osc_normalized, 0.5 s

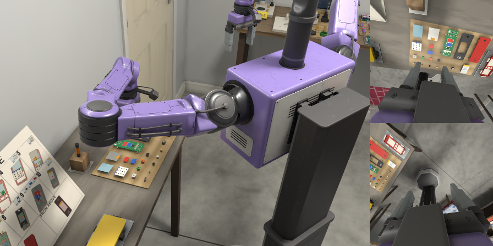R 400 -138 357, 0 0 -100, 0 -100 0, 94. L 404 326 176, 0 0 -100, 60 -80 0, 54. Base. Camera -523 771 962, 64 -47 -61, -57 -82 3

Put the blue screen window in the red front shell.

[0.000, 0.000, 0.000, 0.000, 0.000, 0.000, -1.00, 0.065, 0.411, -0.468, -0.009, -0.002, 0.014, -0.02, 0.000, 0.000, 0.000]
